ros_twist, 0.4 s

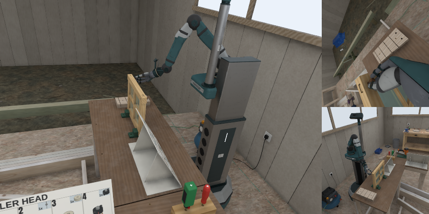R 315 545 304, 7 100 -6, 51 -8 -86, 10, tips 15 36 125, 22 63 126, 3 59 125. Base. Camera -1161 945 929, 81 -34 -49, -34 -94 9

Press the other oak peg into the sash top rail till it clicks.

twist: {linear: {x: 0.004, y: -0.019, z: -0.004}, angular: {x: 0.09, y: -0.38, z: 0.15}}
gripper: {position: 0.025}
thumb: {thumb_x: 0.000, thumb_y: -0.020, thumb_z: 0.000}
index: {index_x: -0.003, index_y: 0.004, index_z: -0.001}
middle: {middle_x: 0.001, middle_y: 0.012, middle_z: 0.000}
cmd_vel: {linear: {x: 0.000, y: 0.000}, angular: {z: 0.000}}
